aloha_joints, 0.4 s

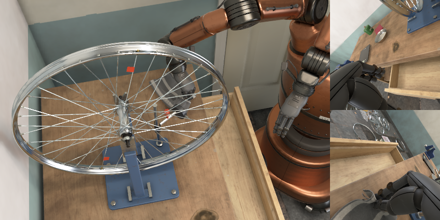R joints 6 56 -59 90 70 76 -151, 421 -403 940, -1 -1 -100, 45 90 -1, 0, tips 12 32 106, 20 41 105, 6 44 106, -9 34 54. L joints -87 53 -65 121 41 13 -3, 427 -42 1090, 0 0 -100, -100 0 0, 81, tips 13 10 103, 18 -89 104, 3 -89 105, -11 -90 102. Torso joints 198. Camera 1194 105 2245, -43 -35 -83, -57 82 -5
[-1.521, 0.919, -1.136, 2.116, 0.723, 0.226, -0.053, 1.00, 0.013, 0.010, 0.103, 0.018, -0.089, 0.104, 0.003, -0.089, 0.105, -0.011, -0.090, 0.102, 0.111, 0.974, -1.033, 1.576, 1.222, 1.319, -2.630, 0.00, 0.012, 0.032, 0.106, 0.020, 0.041, 0.105, 0.006, 0.044, 0.106, -0.009, 0.034, 0.054, 0.198]

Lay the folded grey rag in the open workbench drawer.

[-1.521, 0.919, -1.136, 2.116, 0.723, 0.225, -0.053, 1.00, 0.013, 0.010, 0.103, 0.018, -0.089, 0.104, 0.003, -0.089, 0.105, -0.011, -0.090, 0.102, 0.109, 0.968, -1.035, 1.579, 1.217, 1.321, -2.628, 0.00, 0.015, 0.055, 0.097, 0.017, 0.032, 0.102, 0.005, 0.035, 0.101, -0.009, 0.034, 0.050, 0.198]
